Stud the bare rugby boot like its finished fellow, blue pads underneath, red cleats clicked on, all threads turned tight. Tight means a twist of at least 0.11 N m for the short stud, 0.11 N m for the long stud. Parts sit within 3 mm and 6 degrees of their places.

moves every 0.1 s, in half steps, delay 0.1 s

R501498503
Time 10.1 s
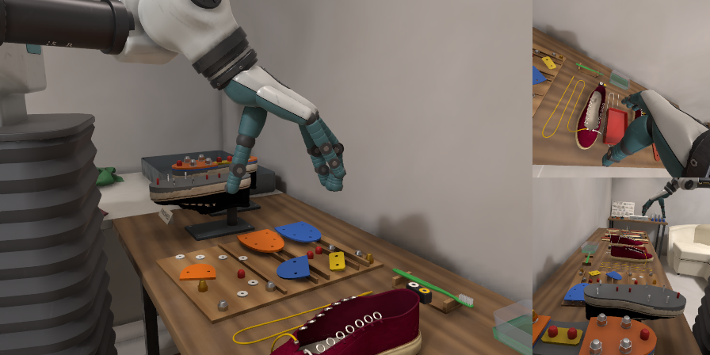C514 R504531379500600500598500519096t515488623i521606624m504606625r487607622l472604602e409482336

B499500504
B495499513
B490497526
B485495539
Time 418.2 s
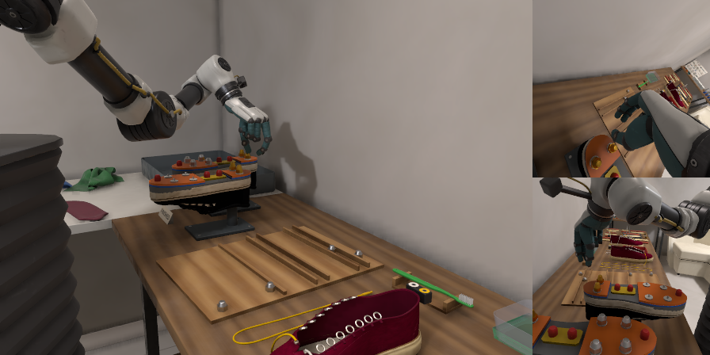C514 R493549535500600500588500452021t515529624i524565626m506565625r490541565l478540558e439521476

hold
Rl500499501
B494503497
B482508491
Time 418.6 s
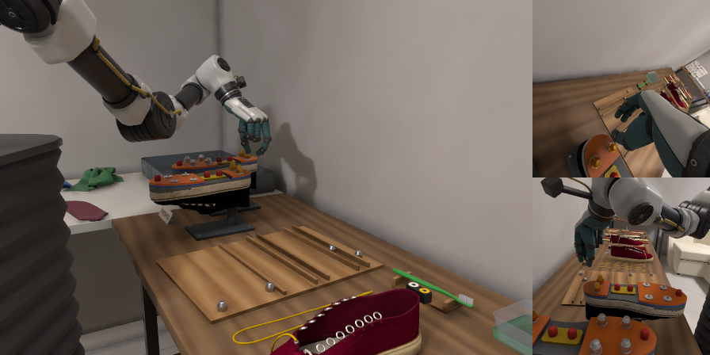C514 R493549535500600500588500452021t515529624i524565626m506565625r490541566l479539559e439521475

B467514484
B456519479
R493488485 B451522477
B451522476
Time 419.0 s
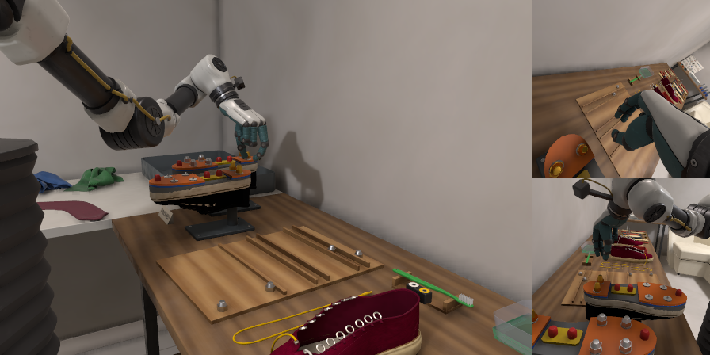C514 R490549510500600500585500447021t515529624i524565626m506565625r490541566l479539560e433522454

B457519479
B468514484
B482508491
hold
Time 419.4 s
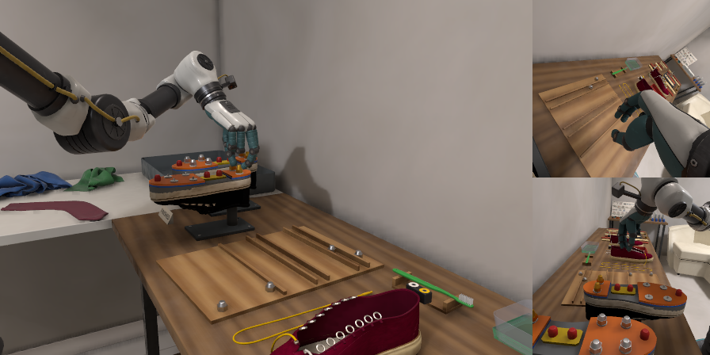C514 R486548490500600501582500443021t515529624i524565626m506565625r490541566l479539560e427521439

hold
hold
hold
hold
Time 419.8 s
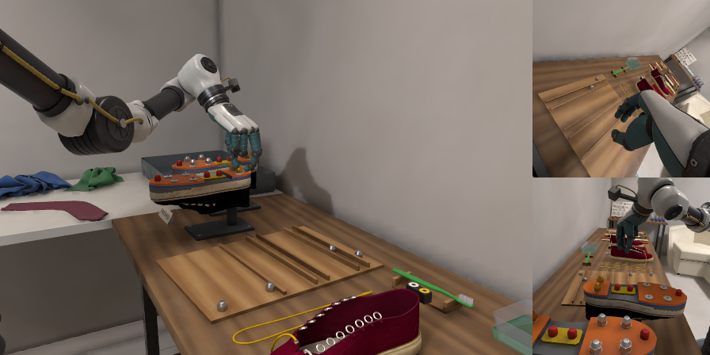C514 R487550492500600500582500443021t515529624i524565626m506565625r490541566l479539560e427521438

hold
hold
hold
hold
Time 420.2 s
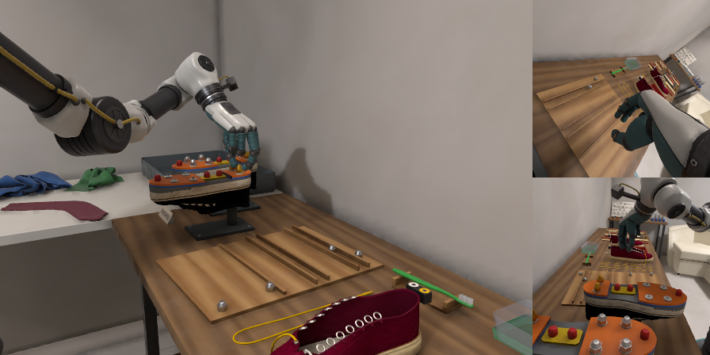C514 R486549491500600500582500443021t515529624i524565626m506565625r490541566l479539560e427521438

hold
hold
R497480497501498498500t500499500
R496466492501496498500
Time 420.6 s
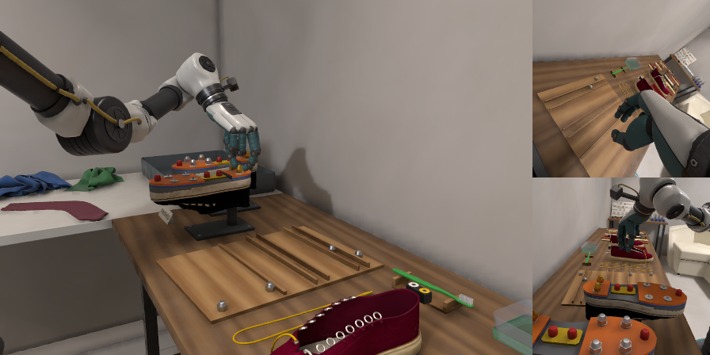C514 R487548491500600500583500444021t515529624i524565626m506565625r490541566l479539560e427521438

R497470480501490496500
R498488465501484496500
R496514445501480496500
R494532428499478496500
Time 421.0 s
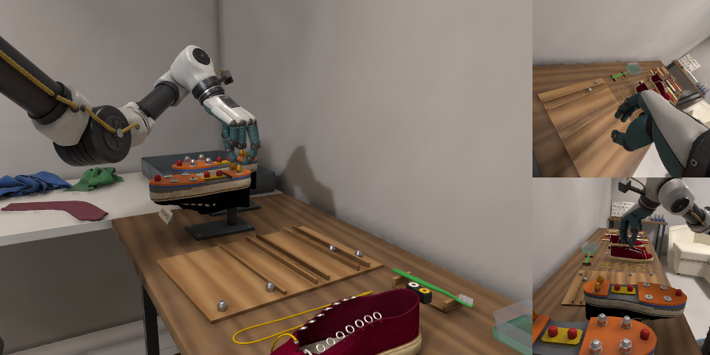C514 R487546485503600501588498452022t515528624i524565626m506565625r490541566l479539560e428528431

R491544414498478499500
R489548407499480502500
R488552404499482502500
R487554406499482502500
